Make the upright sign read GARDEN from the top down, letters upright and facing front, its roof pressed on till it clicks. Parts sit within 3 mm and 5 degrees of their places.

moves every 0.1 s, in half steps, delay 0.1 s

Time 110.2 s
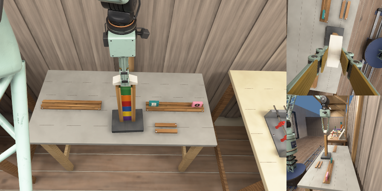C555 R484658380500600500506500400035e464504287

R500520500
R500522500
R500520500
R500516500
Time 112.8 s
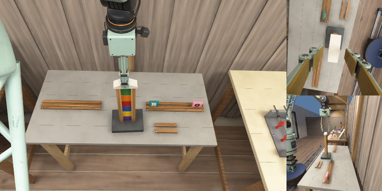C555 R484650379500600501505501400066e463499280

R492434459
R490460453
R492480461
R495492475
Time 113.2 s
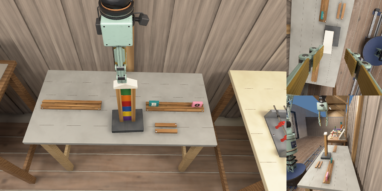C555 R482637370501600502505502400066e461493268

R499500488
hold
hold
hold
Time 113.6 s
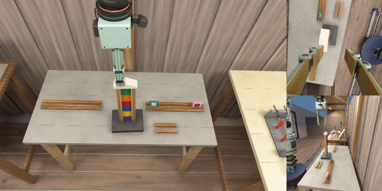C555 R481636368500600501505501400066e461492267

R501502512
R505508525
R509526543
R511544551
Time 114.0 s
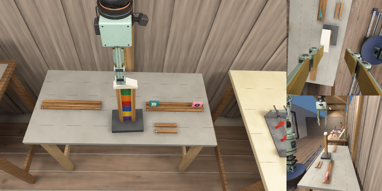C555 R482638371500600500505500400066e462495273

R509562543500498500500
R506574527
R502572514
R501564504
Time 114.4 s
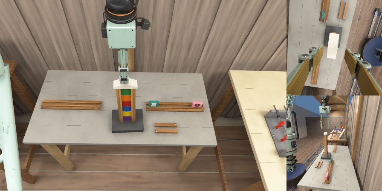C555 R484652380500600498506498400066e464503285

R500550500
R499540498504500499460
R500528500502500499460
R500514500502500499460
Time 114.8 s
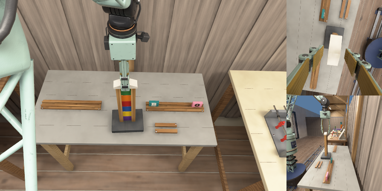C555 R484662380500600499506499400061e465506289

R500506500502500499468
hold
hold
hold
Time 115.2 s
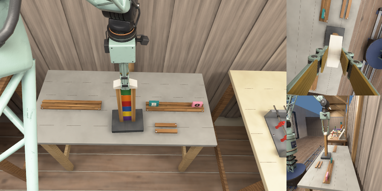C555 R484664380500600500506500400035e465505289

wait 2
R500492500
R500484500
R500474500
R500472500
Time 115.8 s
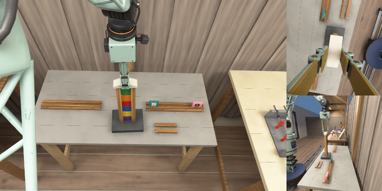C555 R484661380500600501506500400035e465504288

R500476500498500501500
R500484500
R500492500
hold
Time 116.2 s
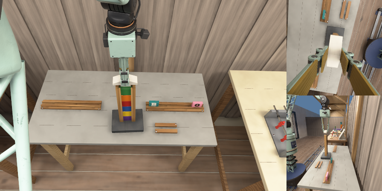C555 R484657380500600500506500400035e464503286

hold
hold
R501506502
R501512502
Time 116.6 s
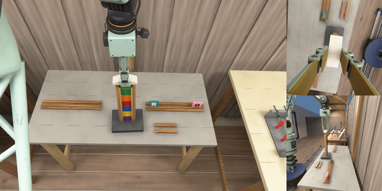C555 R484657380500600500506500400035e464503286

R500518500
R499520498
R500520500
R500520500
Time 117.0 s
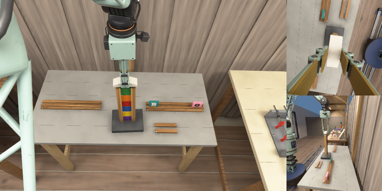C555 R484661380500600500506500400035e465505289

R500518500
R500516500
R500514500
R500514500
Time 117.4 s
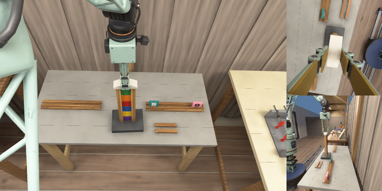C555 R484664380500600500506500400035e465506290

R500518500
R500520500
R500522500
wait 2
R500514500
R500506500
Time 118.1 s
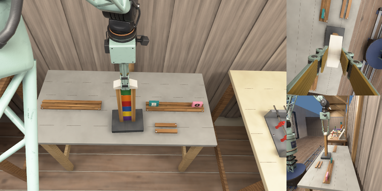C555 R484664380500600500506500400035e465506290

R500502500
R500498500
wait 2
R500498500500500500531
R500500500
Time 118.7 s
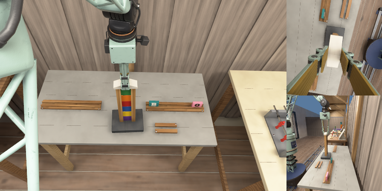C555 R484664380500600500506500400035e465506290

hold
hold
hold
hold
